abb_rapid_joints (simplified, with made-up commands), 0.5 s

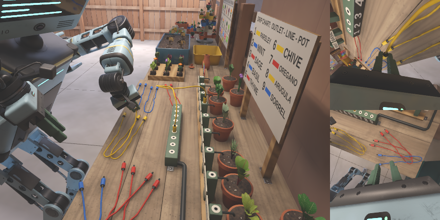R joints 126 84 -57 128 108 -93 14, 403 -344 1066, 39 25 -89, 55 -83 1, 27. L joints 145 6 -117 105 93 -95 29, 473 93 890, 26 54 -80, -83 -31 -47, 14. Torso joints 339. Base. Camera 691 -724 1370, -9 86 -50, 99 11 2
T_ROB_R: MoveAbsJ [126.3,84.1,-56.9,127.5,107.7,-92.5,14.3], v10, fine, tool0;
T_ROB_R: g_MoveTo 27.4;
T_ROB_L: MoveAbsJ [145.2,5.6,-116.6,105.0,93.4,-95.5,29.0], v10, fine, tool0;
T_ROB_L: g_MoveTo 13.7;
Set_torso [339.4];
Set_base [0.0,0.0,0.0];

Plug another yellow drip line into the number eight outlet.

T_ROB_L: MoveAbsJ [145.5,2.4,-112.9,100.4,83.2,-87.5,56.6], v200, fine, tool0;
T_ROB_L: g_MoveTo 0.0;
Set_base [0.0,0.2,0.0];
